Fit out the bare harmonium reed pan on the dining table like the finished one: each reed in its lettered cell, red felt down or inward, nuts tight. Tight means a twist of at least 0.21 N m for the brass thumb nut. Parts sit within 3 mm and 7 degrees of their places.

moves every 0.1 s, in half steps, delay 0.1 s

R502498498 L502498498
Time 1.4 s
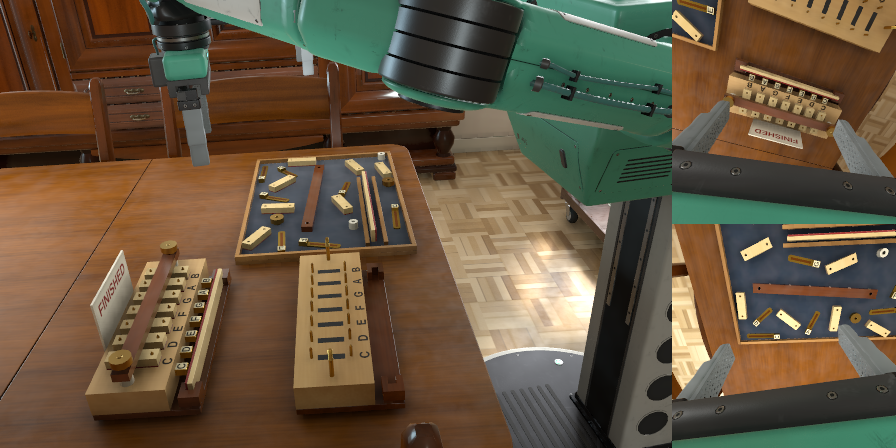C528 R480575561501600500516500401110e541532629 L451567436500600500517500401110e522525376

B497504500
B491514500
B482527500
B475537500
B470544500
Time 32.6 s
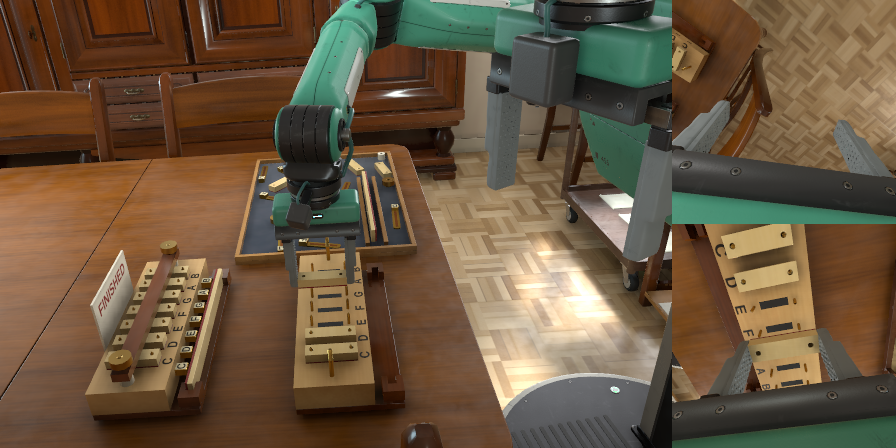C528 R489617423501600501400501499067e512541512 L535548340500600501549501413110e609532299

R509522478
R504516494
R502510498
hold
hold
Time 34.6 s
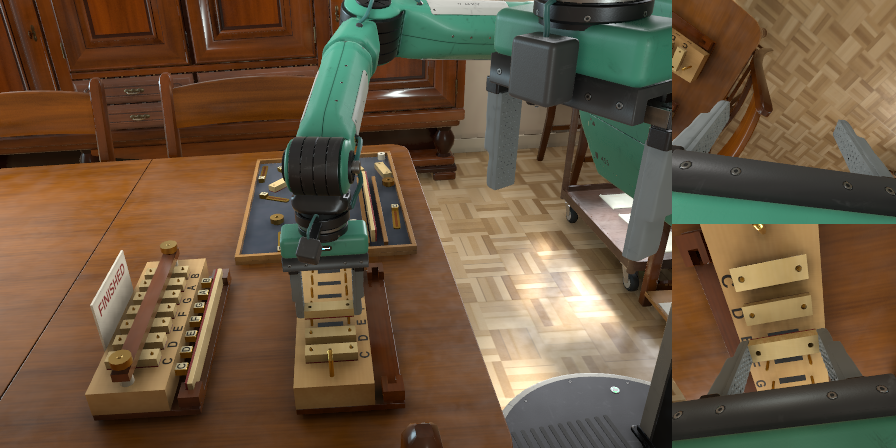C528 R490626418500600500400500498067e512547505 L535547340500600501549501413110e609532299

R502514502
R502510502
R502506502
hold
hold
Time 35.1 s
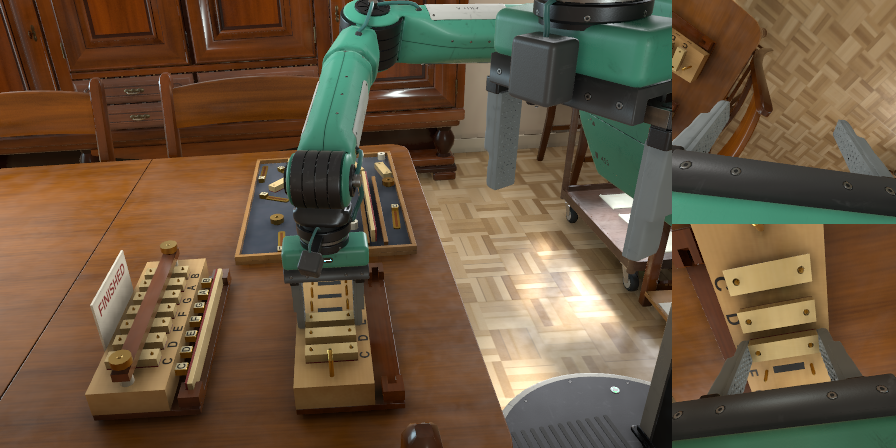C528 R490629418499600500400499498067e512548505 L535547340500600501549501413110e609532299

R500500502500500500510
R500500502500500500509
R502500502
hold
R502496502
R502484502
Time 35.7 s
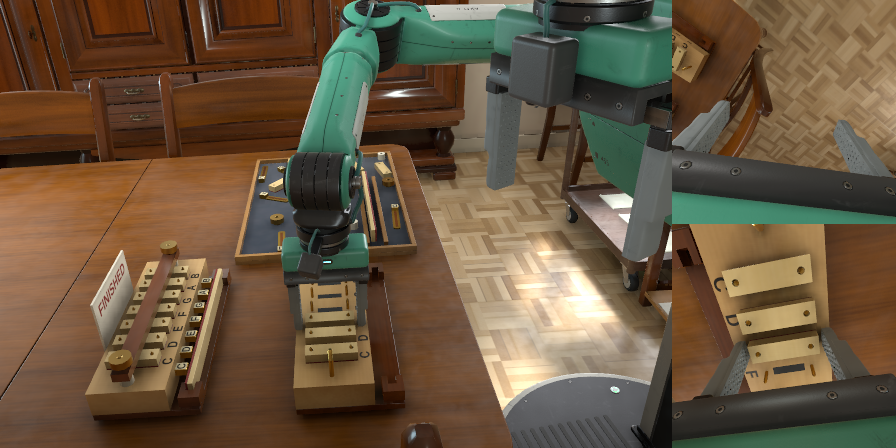C528 R490630418500600500400500498076e512549505 L535548340500600501549501413110e609532299

R502470504
R500450512e502470508
R497436524500496500500
R490440552500490500500
R485456580500486500500
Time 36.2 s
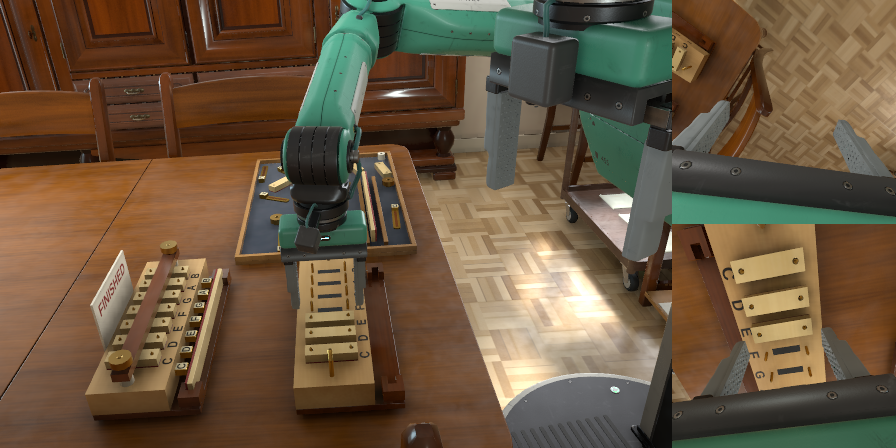C528 R489618422499600500400500495076e512541512 L535547340500600501549501413110e609532299

R481476597500484500500
R481492605500482500500
R480504607500482500500
R480510607500482500500e513502586
R480510607502482500500
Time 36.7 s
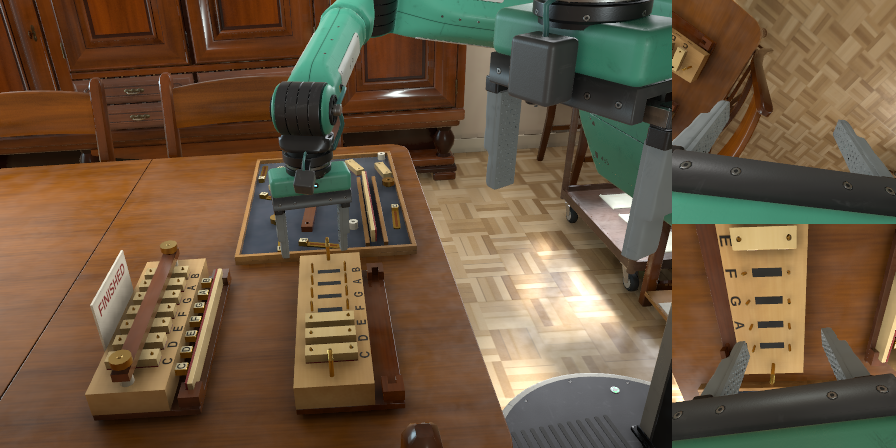C528 R484615448499600500402499480076e514539537 L535547340500600501549501413110e609532299

R481508605502482500500
R480508607500482500500
R480510607500482498500
R480510607500480498500
R481510605500480500500e532508569
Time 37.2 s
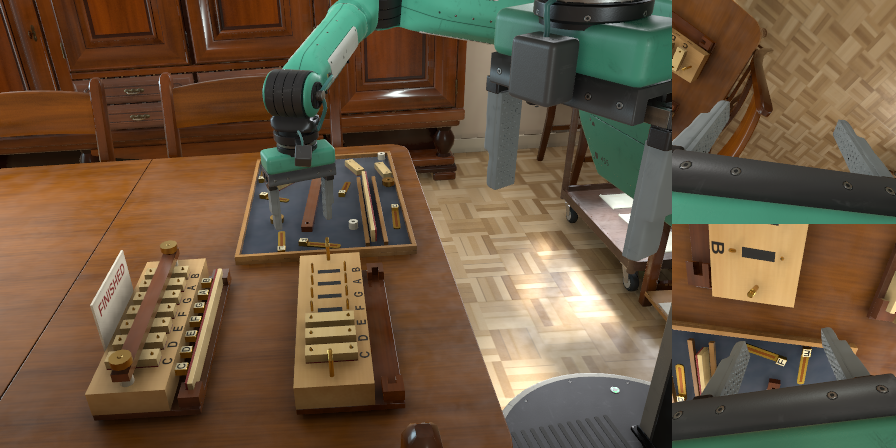C528 R478618477500600500407500463076e522542560 L535547340500600501549501413110e609532299

R481508605502482500500
R480508607502482500500
R481508605500482500500
R481508605500482500500
R479510605502482500500e534508547
